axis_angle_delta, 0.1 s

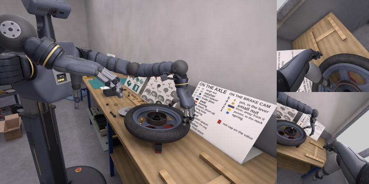R 470 -241 367, 21 15 -97, 79 55 26, 96, tips 15 -11 124, 21 103 125, 4 105 126, -13 105 122, -28 103 103. L 673 94 184, -28 20 -94, -74 58 35, 96, tips 15 11 123, 21 -105 125, 4 -101 125, -13 -104 122, -28 -103 103. Base. Camera 694 -568 523, -29 89 -34, 95 32 2

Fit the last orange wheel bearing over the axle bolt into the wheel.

right position: 0.0 0.0 0.0; thumb: 0.0 0.0 0.0; index: 0.0 0.2 0.0; middle: 0.1 0.0 0.0; ring: 0.0 0.1 0.0; little: 0.0 0.0 0.0
left position: 0.0 0.0 0.0; gripper: 7.4; thumb: 0.0 0.1 0.0; index: -0.5 -0.1 -0.1; middle: 0.1 5.1 -3.0; ring: 0.2 5.4 -2.3; little: 0.4 4.3 -0.1
base: 0.0 0.0 0.0
